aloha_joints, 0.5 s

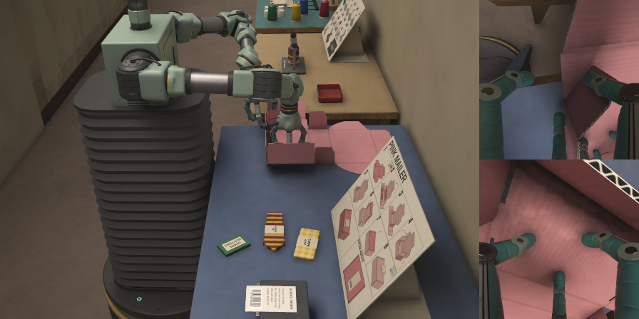R joints 89 5 -116 85 -109 75 147, 484 23 15, 0 1 -100, -1 100 1, 68, tips 0 -42 144, 36 20 144, -36 21 144. L joints 75 50 -100 132 -153 97 85, 389 207 32, 21 0 -98, 87 45 18, 74, tips 0 45 146, 39 -22 147, -39 -22 147. Torso joints 344. Base. Camera 433 -1546 980, -7 84 -54, 100 6 -4
[1.314, 0.867, -1.745, 2.312, -2.669, 1.686, 1.479, 0.52, 0.000, 0.045, 0.146, 0.039, -0.022, 0.147, -0.039, -0.022, 0.147, 1.559, 0.086, -2.017, 1.475, -1.909, 1.315, 2.573, 0.48, 0.000, -0.042, 0.144, 0.036, 0.020, 0.144, -0.036, 0.021, 0.144, 0.344, 0.000, 0.000, 0.000]

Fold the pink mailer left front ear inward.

[1.400, 0.733, -1.776, 2.208, -2.511, 1.671, 1.229, 0.52, 0.000, 0.045, 0.147, 0.039, -0.023, 0.146, -0.039, -0.023, 0.147, 1.536, 0.081, -2.026, 1.457, -1.915, 1.302, 2.568, 0.48, 0.000, -0.039, 0.144, 0.037, 0.025, 0.146, -0.038, 0.022, 0.145, 0.343, 0.000, 0.000, 0.000]
